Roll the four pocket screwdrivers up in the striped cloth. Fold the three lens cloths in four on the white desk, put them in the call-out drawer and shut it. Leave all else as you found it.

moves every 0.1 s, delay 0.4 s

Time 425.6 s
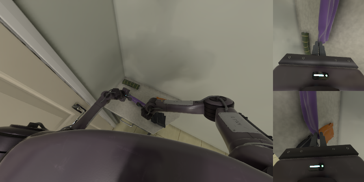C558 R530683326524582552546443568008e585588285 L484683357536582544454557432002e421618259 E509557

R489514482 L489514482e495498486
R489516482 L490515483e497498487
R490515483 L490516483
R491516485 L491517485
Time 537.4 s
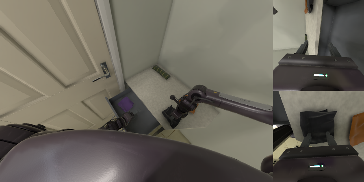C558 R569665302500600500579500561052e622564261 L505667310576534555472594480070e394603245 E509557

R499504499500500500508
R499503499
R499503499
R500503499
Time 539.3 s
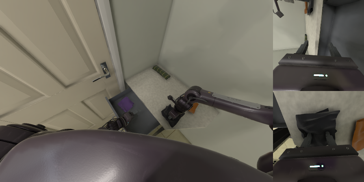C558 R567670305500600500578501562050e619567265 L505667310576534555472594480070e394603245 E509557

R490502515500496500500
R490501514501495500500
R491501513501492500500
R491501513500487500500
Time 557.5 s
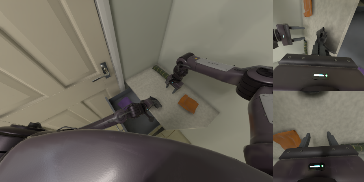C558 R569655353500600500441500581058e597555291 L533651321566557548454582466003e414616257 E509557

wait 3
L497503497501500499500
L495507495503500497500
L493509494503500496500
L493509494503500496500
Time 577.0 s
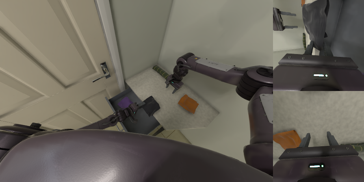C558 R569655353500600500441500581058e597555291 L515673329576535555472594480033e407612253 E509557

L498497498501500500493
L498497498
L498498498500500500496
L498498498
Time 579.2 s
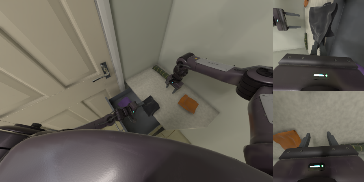C558 R569655353500600500441500581058e597555291 L514665328575537554470593478007e403609253 E509557

L503489502499500502500
L503490502499500502500
L502494501
hold
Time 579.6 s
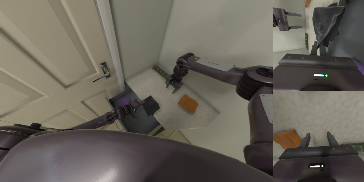C558 R569655353500600500441500581058e597555291 L515661329574540554468592477007e402609254 E509557

hold
hold
R508498490 L506493504498500502500
R517497481 L511486508497500504500
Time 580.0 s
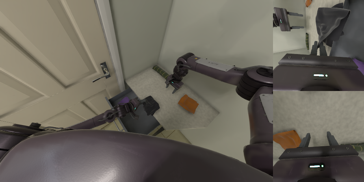C558 R569655353500600500441500581058e597555291 L516658330574542553466591476007e402609255 E509557

R521497478 L513483510497499504500
R520498478 L514483510497500504500
R520498478 L513483511497500504500
R519498479 L512485511497500505500
R516497480 L514488512497500505500
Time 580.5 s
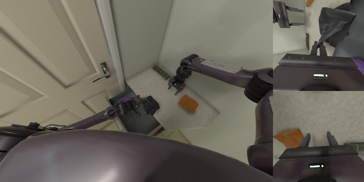C558 R574655348500600500441500581058e602554288 L519655333572546552462589473007e404609258 E509557

R515497481 L515492514497500504500
R515498482 L516495514496500504500
R514498482 L516495514496500505500
R514497482 L516494514497500505500
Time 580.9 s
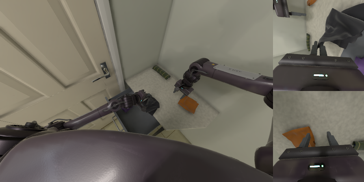C558 R582654339500600500441500581058e611553279 L525648338568553550456584469007e409611265 E509557

R513497484e509496487 L516496514497500505500
R507498489e504496495 L516502514497500504500
R501499496 L516507514497500503500
L515510514497500503500
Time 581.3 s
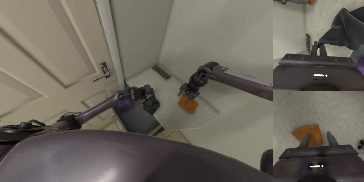C558 R589653331499600500441500581058e617552272 L533646345564561547451579464007e418613273 E509557

L515510514498500503500
L515510514498500503500
L515510513498500503500
L515511512499500502500
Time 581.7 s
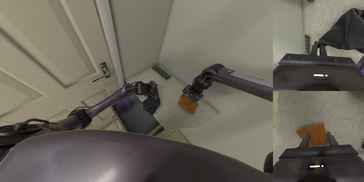C558 R592653328500600500441500581058e620550267 L540647351560567544446574461007e429613281 E509557

L514512512499500502500
L512512512499500502500
L512513511499500501500
L513513511499500501500
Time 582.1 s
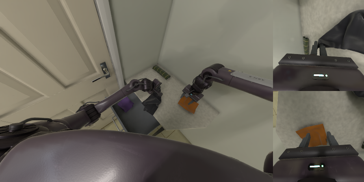C558 R592653327500600500441500581058e620550267 L548653358557571541442570458007e440611286 E509557

L513511511499500502500
L510509508
L507507506
L506505506
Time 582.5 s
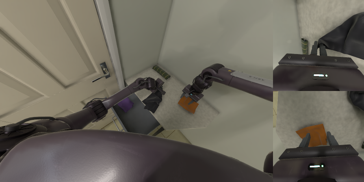C558 R592653327500600500441500581058e620550267 L554659363555573540441568457007e449608290 E509557

L506505505
L507505505
L506504505
L503501503
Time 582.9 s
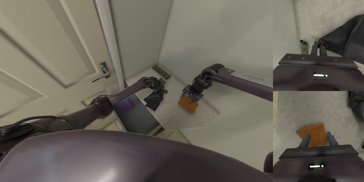C558 R592653327499600500441500581058e620550267 L559663367554574539439567457007e457604293 E509557

hold
hold
hold
hold
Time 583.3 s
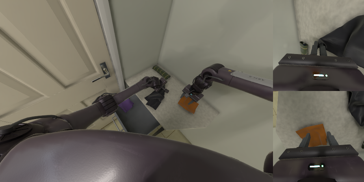C558 R592653327499600500441500581058e620550267 L562666370554574539439567457007e463602295 E509557

R499498499
L498499498
hold
hold
L498498499
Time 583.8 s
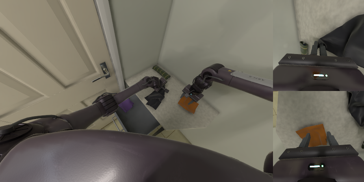C558 R592653327500600500441500581058e620550267 L562666370554574539439567457007e463601295 E509557

hold
R495500497 L496499501
R488500493 L492499505
R482501491 L488498508
R481501491 L487497508
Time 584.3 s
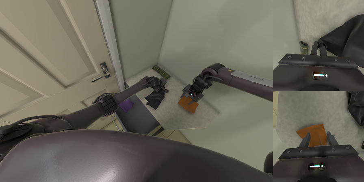C558 R592653327499600500441500581058e620550267 L561666370554574539439567457007e463602295 E509557

R481501491 L487497508
R482501491 L488498508
R481501493500500500495 L487498507
R478501496 L485498506
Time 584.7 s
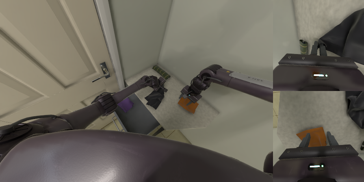C558 R587653325500600500441500581058e619551267 L559666372554574539439567457007e461601296 E509557

R475500498500500500491 L483498506
R474500499 L482498505
R474500499500500500486 L483498505
R475501498 L484498505
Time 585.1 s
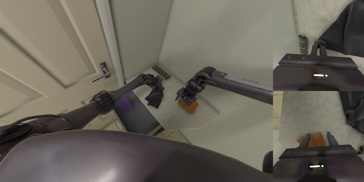C558 R579654322500600500441500581058e619552269 L554665376554574539439567457007e459601297 E509557

R476501498500500500496 L484499505
R475500499e486500516 L484499505
R480500499 L487498503
R490499500 L493498501
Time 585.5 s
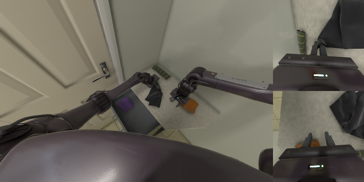C558 R569654322500600500441500581044e615553274 L547665379554574539440567457007e454601298 E509557

hold
hold
hold
hold
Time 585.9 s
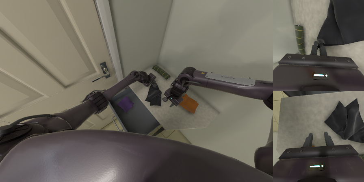C558 R559655322500600500441500581040e611554279 L541664381554574539440567457007e451601298 E509557

R495500502500508500500
R490500505501515501500 L498499499499500499500
R489500506501517501500 L498499499499501499500
R489500506500517501500 L498499499499501499500
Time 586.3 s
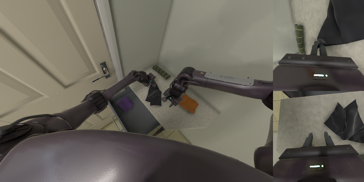C558 R559655322499600500441500581040e610554280 L540664381554574539439567457007e450601298 E509557

R489500506500517501500 L498499499499501499500
R489500507500517501500 L499498499499501499500
R490500506500517501500 L499498499
R489500506501516501500 L498499498499501499500
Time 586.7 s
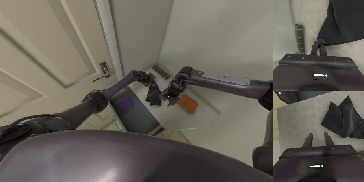C558 R556655324498600501457499590040e609555281 L540664381555574538440567456007e450601298 E509557

R490500506501517501500
R489500506500517501500 L498499499499501499500
R489500506500517501500
R490500507500517501500 L499499499499501500500
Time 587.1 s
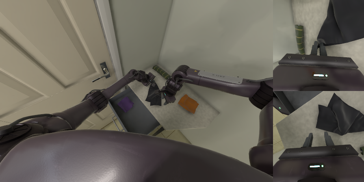C558 R551656327497600501482499598040e606558283 L540664381556574537440567456007e451600299 E509557

R489500507501516502500 L499499499499502500500
R490501506501516502500
R490500506500517501500e491503506 L498498499499501499500
R490500506500517501497e490501507 L498499498499501499500
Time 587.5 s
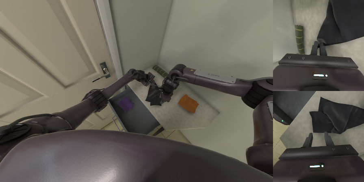C558 R547656330496600502508498600040e603560285 L540664381558574535440567456007e451600299 E509557

R490500507501517501500e491504505 L498499499499501499500
R489500506501517501497
R490500506500517501500 L499498499500501499500
R490500507500516501500 L499499498499501499500
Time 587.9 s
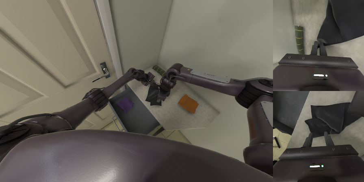C558 R543656334494600504533498594040e600563287 L540664381559574532439567456007e451599300 E509557

R490500506500516501500 L498499499499501499500
R490500506500517502500 L499499498499501499500
R490500506501517502500 L499498498499501499500
R491500506501516501500 L499498499
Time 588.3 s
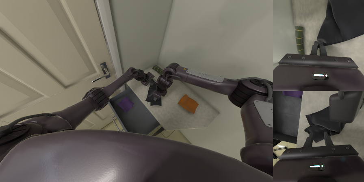C558 R538657337494600506557498582037e597565288 L539665381560574530440567457007e452598301 E509557

R494500503500510500500
hold
hold
hold
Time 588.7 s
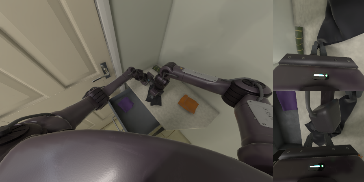C558 R534658340493599508576500565037e594568290 L539665381561574528440567456007e453597301 E509557

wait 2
R500499499
hold
R500499499
hold
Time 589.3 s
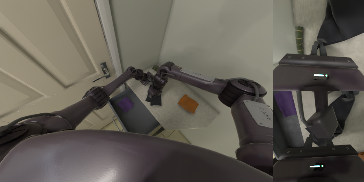C558 R533658341494599508581500558037e592568290 L539665382562574528440567456007e453597302 E509557

hold
R496505501
R492511503
R490514503
R491513503
R494511502
R498509500
R500508499
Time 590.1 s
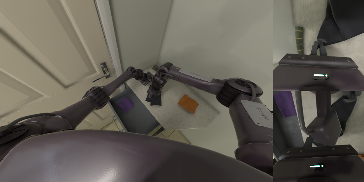C558 R531660342494599508581500559037e590570291 L539665382562574528440567456007e453597302 E509557

R501508499 L499499498
R500506498
R499504498
R499504499
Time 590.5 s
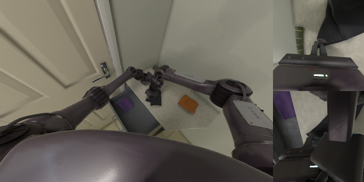C558 R529666343494599508581500559037e586572292 L539665382562574528440567456007e453597302 E509557

R500504499
hold
hold
R500501499500500500495
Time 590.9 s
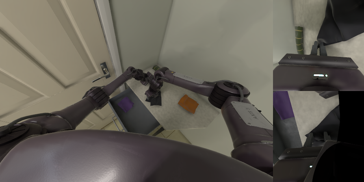C558 R529669343494599508581500558037e586574292 L539665381562574528440567456007e453597302 E509557

hold
hold
hold
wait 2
R500500498500500501494
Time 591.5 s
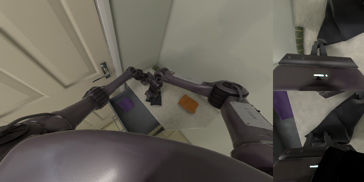C558 R529670344494599509581500559037e585574292 L539665382562574528440567456007e453597302 E509557

hold
hold
hold
R499501498500500500495
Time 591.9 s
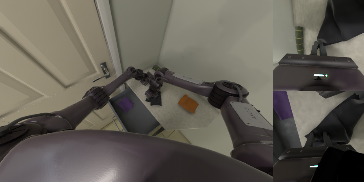C558 R529670344494599509581500559027e585574292 L539665382562574528440567456007e453597302 E509557

hold
hold
hold
R500501498499500500494
hold
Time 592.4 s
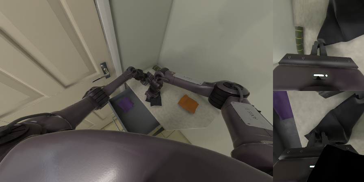C558 R529670344494599509581500559022e586574292 L539665382562574528440567456007e453597302 E509557

hold
hold
R500501498500500500494
hold
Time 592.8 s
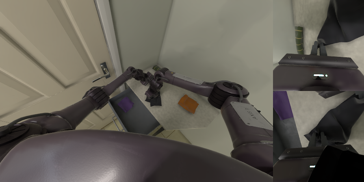C558 R529670344494599509581500559016e585574292 L539665382562574528440567456007e453597302 E509557

hold
hold
R499500498500500500497
hold
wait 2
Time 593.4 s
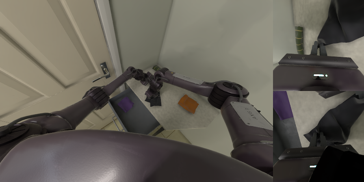C558 R529670344494599509581500559010e585574292 L539665382562574528440567456007e453597302 E509557

R500501498500500500495
hold
hold
hold
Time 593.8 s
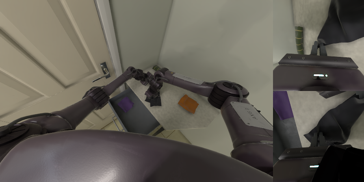C558 R529670343494599509581500559005e585574292 L539665382562574528440567456007e453597302 E509557

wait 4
R501499499
R502495498e501495502
R503491497
R503490497
R503490498
